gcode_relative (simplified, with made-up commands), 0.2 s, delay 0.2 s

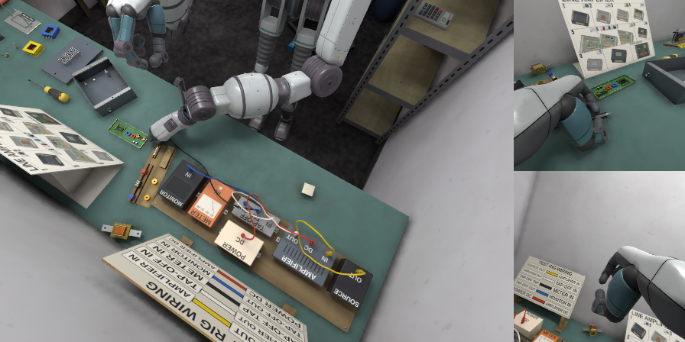R 682 -98 1234, 61 30 -73, 78 -5 63, 5, tips 24 40 133, 26 77 135, 9 54 93. L 652 -245 799, -12 -44 -89, -93 37 -5, 4, tips 25 -41 132, 26 -77 135, 9 -54 93. Base. Camera 932 238 1650, -31 -11 -94, -40 92 3

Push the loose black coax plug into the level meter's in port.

T1 G91 G1 X0.0 Y0.0 Z0.0 A0.0 B0.0 C0.0 S5.1
T2 G91 G1 X0.0 Y0.0 Z0.0 A0.0 B0.0 C0.0 S0.6
T2 M100 (thumb) -0.1 -1.0 0.0
T2 M100 (index) -0.5 2.8 0.1
